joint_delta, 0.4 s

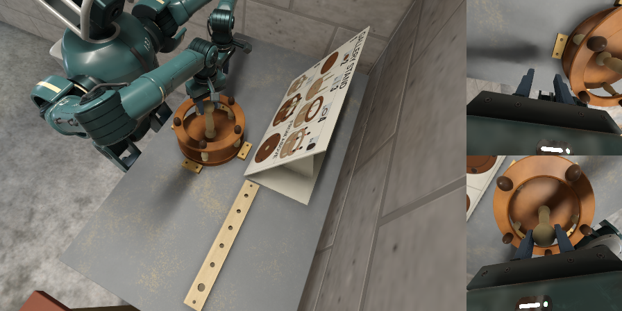R joints 124 10 -102 104 -58 78 -63, 338 31 178, 0 0 -100, -50 -87 0, 41. L joints 119 61 -100 136 -69 91 -107, 297 210 150, -1 0 -100, 0 -100 0, 40. Torso joints 421. Base. Camera 637 -426 820, -20 45 -87, 90 44 2

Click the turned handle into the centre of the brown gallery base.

R499500501503499499498519 L501500501499501501500500
